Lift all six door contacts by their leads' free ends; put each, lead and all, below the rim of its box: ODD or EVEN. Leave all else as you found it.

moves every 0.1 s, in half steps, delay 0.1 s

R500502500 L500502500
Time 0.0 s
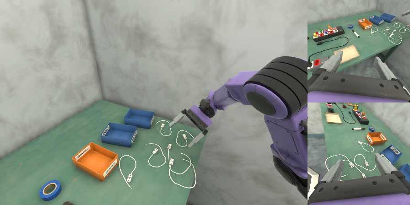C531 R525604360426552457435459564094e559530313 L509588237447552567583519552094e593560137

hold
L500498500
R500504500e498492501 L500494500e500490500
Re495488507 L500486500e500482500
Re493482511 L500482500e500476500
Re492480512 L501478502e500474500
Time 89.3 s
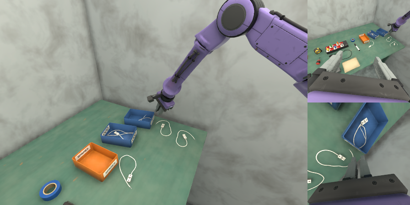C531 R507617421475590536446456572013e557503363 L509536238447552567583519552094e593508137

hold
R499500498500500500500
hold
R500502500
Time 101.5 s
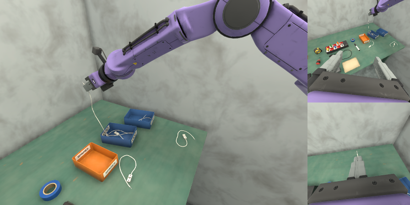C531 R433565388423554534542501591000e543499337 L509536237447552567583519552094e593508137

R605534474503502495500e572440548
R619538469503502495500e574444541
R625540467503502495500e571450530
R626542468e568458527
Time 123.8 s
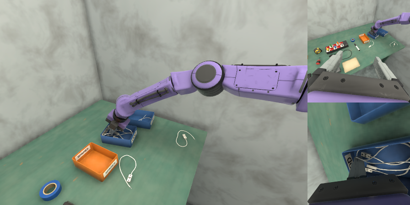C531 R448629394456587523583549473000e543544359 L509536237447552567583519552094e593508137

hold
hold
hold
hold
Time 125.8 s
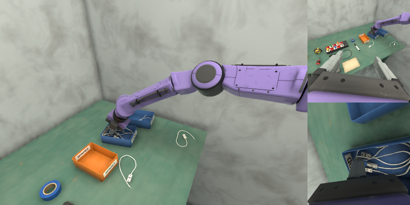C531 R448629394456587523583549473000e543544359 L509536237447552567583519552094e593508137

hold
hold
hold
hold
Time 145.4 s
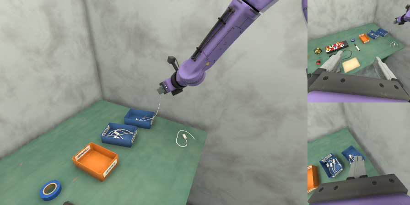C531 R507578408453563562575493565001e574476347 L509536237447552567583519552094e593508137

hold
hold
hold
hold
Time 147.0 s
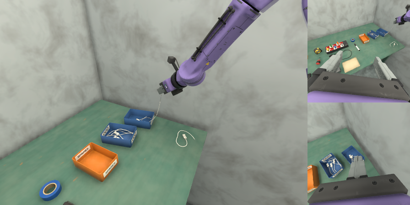C531 R507578408453563562575493565001e574476347 L509536237447552567583519552094e593508137

hold
R502504512
R501506527500498500500
R504510556500494500500
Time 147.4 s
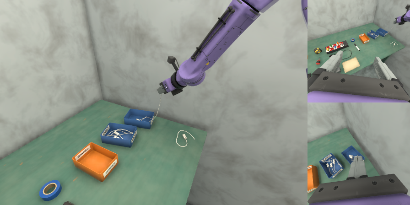C531 R507578409453563562575493565001e574476347 L509536237447552567583519552094e593508137

R499518578500490500500
R473536578500486500500
R441556560500480500500
R414574533500478500500
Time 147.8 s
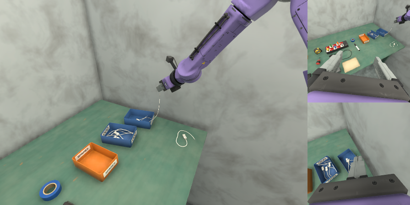C531 R506581419450563559572493569001e577481357 L509536237447552567583519552094e593508137

R403582519500476500500
R408586526499478498500
R421588543499480498500
R432590560496482498500
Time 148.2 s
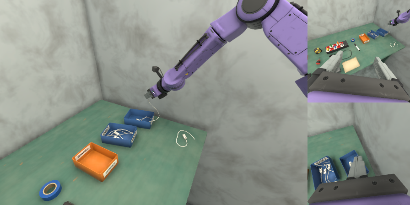C531 R489596426442564551561492579001e571497369 L509536237447552567583519552094e593508137

R433586564493482498500
R419568550495484497500
R403548527493484495500
R389534497495484494500
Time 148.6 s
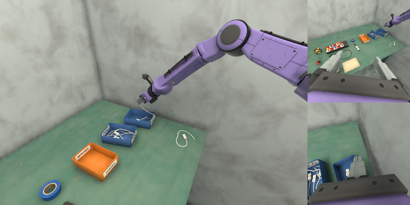C531 R476609436439567543552494585001e564518376 L509536238447552567583519552094e593508137

R395530474495482494500
R455532460499486496500
R522534454504492499500
R554550462506496501500
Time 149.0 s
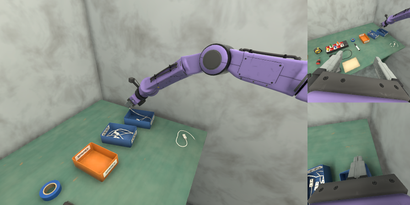C531 R463615433439570536544493589001e551532369 L508536237447552567583519552094e593508137

R543564471506496501500
R520568487503496500500
R506558495503496500500
R500536500
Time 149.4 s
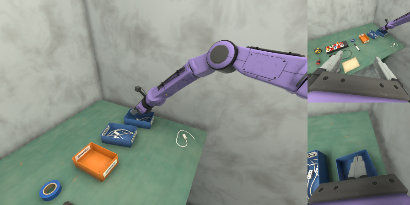C531 R470624428437569537543490590001e558532374 L509536237447552567583519552094e593508137

hold
hold
hold
hold
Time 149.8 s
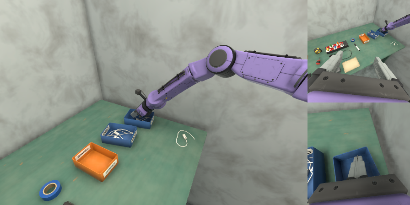C531 R470627428437568537542490590001e559536375 L509536237447552567583519552094e593508137

hold
hold
hold
R500504500
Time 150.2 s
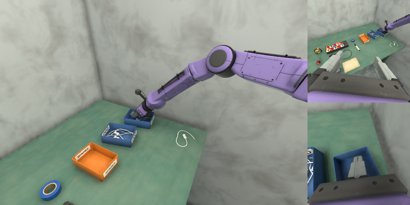C531 R470627428437568537542490590001e559536376 L509536237447552567583519552094e593508137

hold
R498504501
hold
hold
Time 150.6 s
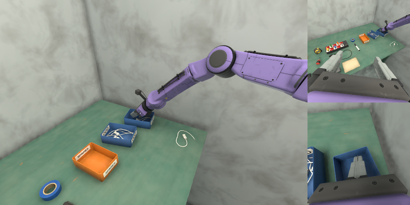C531 R470627428437568537542490590001e559536375 L509536237447552567583519552094e593508137

hold
R500502500500500500519
hold
hold
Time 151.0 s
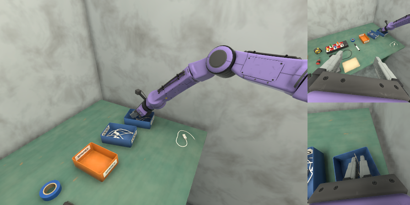C531 R470627428437568537542490590020e559536375 L509536237447552567583519552094e593508137

hold
hold
hold
hold
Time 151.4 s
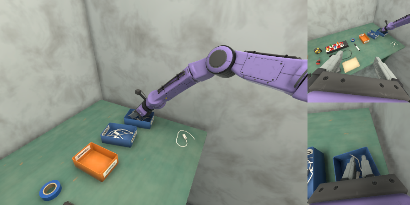C531 R470627428437568537542490590020e559536375 L509536237447552567583519552094e593508137

hold
hold
hold
hold
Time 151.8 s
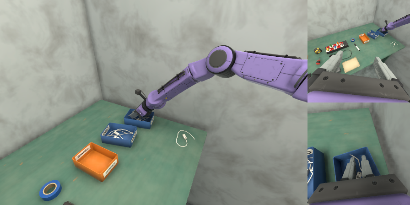C531 R470627428437568537542490590020e559536375 L509536237447552567583519552094e593508137

hold
hold
hold
hold
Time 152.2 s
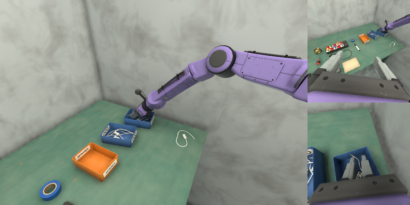C531 R470627428437568537542490590020e559536375 L509536237447552567583519552094e593508137

hold
hold
hold
hold
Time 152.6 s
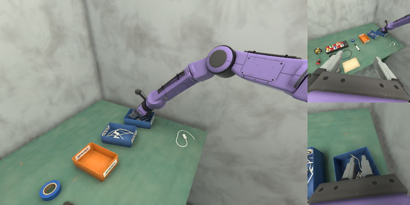C531 R470627428437568537542490590020e559536375 L509536237447552567583519552094e593508137

R507494497
R515484490
R532466479e527434511
R547452470e536416512
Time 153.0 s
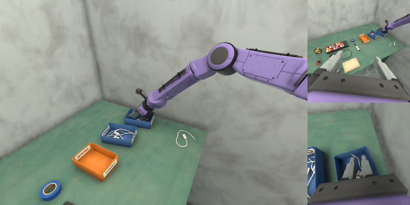C531 R471625427437568537542490590020e560534376 L509536238447552567583519552094e593508137

R564440461e547396508
R577436456e557392503
R591442450e563396498
R601454444e561400490
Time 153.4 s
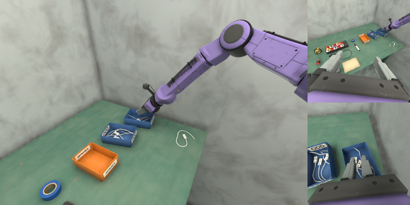C531 R482615420437568537542490590020e568518378 L509536237447552567583519552094e593508137

R602464441e548408480
R596470444e533414468
R576478454e521432468
R553486467e511452473
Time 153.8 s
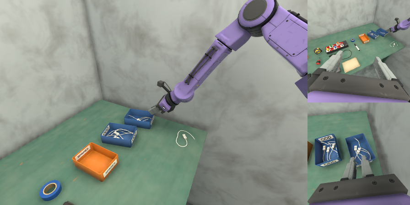C531 R500608410437568537542490590020e577502376 L509536238447552567583519552094e593508137

R529494482
hold
R503502497
hold
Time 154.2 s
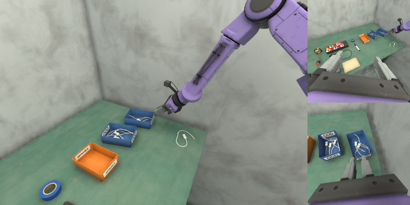C531 R505606407437568537542490590020e579497373 L509536237447552567583519552094e593508137

hold
hold
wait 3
R500500500
hold
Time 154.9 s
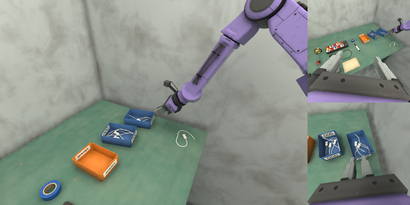C531 R505606407437568537542490590020e578496373 L509536237447552567583519552094e593508137

hold
hold
R503502497505494493500
R509504495511488488500
R515504493516480479500
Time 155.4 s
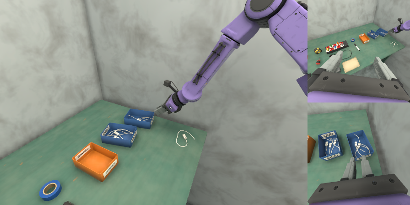C531 R505606407437569537541490590020e578496372 L509536237447552567583519552094e593508137

R521504491521474475500
R521502491523470471500
R522504490522470470500
R524504491520470471500
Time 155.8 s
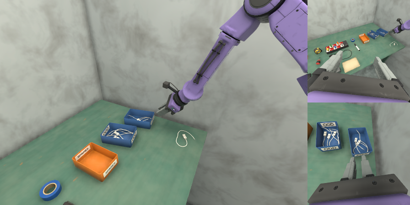C531 R508606406442573536526474593020e574493368 L509536237447552567583519552094e593508137

R525504490520468471500
R527504491519466472500
R525504490517466471500
R527506491517466471500
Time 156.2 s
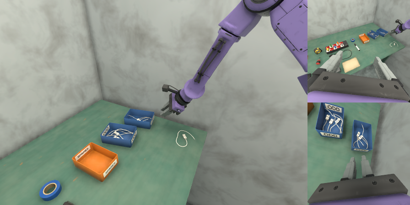C531 R512606404448578535502460592020e570489362 L509536237447552567583519552094e593508137

R525504490516466472500
R527504491516464472500
R527504491514464473500
R528506493514464473500
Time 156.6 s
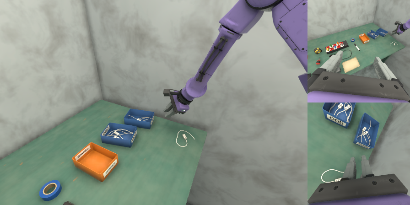C531 R517607403455583533475453585020e569487358 L509536237447552567583519552094e593508137

R527506491513464474500
R529506492511462473500
R528504490510462474500
R529504492510460474500
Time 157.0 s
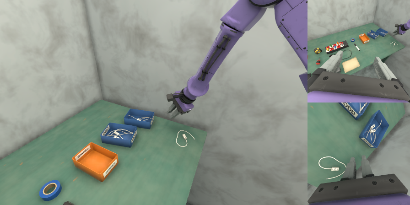C531 R521607401460586531453452574020e569486357 L509536237447552567583519552094e593508137

R529504492508460475500
R531502493508460475500
R531504493507460477500
R529504492507460477500
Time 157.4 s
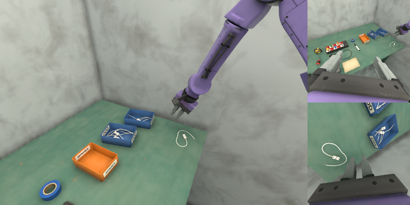C531 R526608400467590528430457557020e572484357 L509536237447552567583519552094e593508137

R529504492505458478500
R532506492505458478500
R535510492504458479500e528498513
R538518493504458479500e513500507
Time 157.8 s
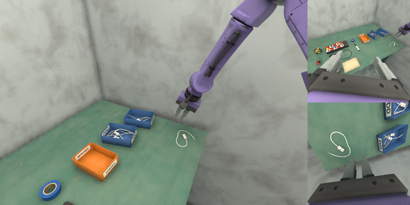C531 R532608399474594523411467532020e578484360 L509536237447552567583519552094e593508137

R541526493501458479500e508504509
R542538492501456479500
R548546492499456480500
R551550493501456482500
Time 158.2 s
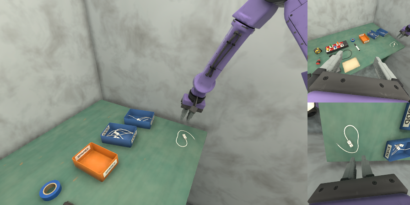C531 R539611397481596519403479507020e579485362 L509536237447552567583519552094e593508137

R548550492499458483500e504522525
R541542493499466486500e502518519
R529530495497474490500e504514515
R516518497e506506508
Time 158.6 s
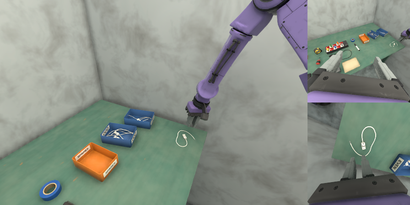C531 R547620396487598514402489482020e579489367 L509536238447552567583519552094e593508137

R507508499499494498500
hold
hold
hold
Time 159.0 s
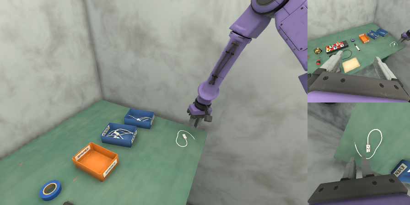C531 R550622396488598512403491476020e580491368 L509536237447552567583519552094e593508137

R500510497499498498500
R502520490497496497500
R505540481494492492500
R507554474491490489500
R507558474490492488500
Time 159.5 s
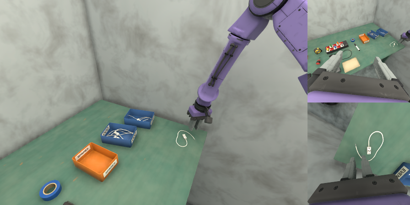C531 R550624394489599511404493474020e578492369 L509536237447552567583519552094e593508137

R505552481487494487500
R501538489487496487500
R501526494487498490500
R500514497
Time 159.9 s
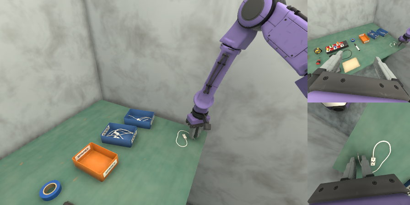C531 R551633391497600503405498470020e576500374 L509536237447552567583519552094e593508137

hold
hold
hold
hold
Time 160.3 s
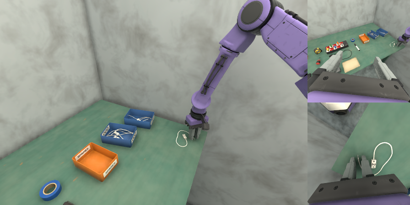C531 R551635391500600500405500470020e577502376 L509536237447552567583519552094e593508137

R500504500500500500497
R500504500500500500497
R500504500500500500497
R500504500500500500497
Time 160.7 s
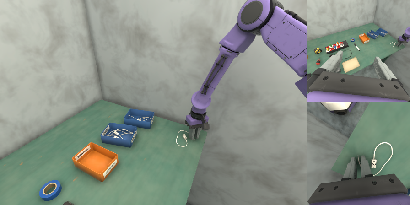C531 R551635391500600500405500470017e577502376 L509536237447552567583519552094e593508137

R499504498500500500497
R497504500500500500497
R499504498500500500497
hold
